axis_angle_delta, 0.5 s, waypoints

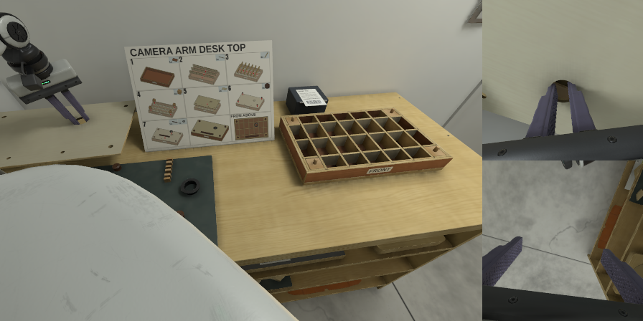R 335 -367 162, 0 0 -100, 53 85 0, 128. L 208 761 95, 13 17 -98, -98 16 -11, 18. Base. Head 41 46. Camera 130 54 467, 52 46 -72, 66 -75 0

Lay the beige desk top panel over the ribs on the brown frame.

right position: 0.0 0.0 0.0; rotation: 0.96 -0.27 0.04 0.1
left position: -5.8 -10.6 2.7; rotation: -0.60 0.80 0.07 0.4; gripper: 3.2
base: 0.0 0.0 0.0
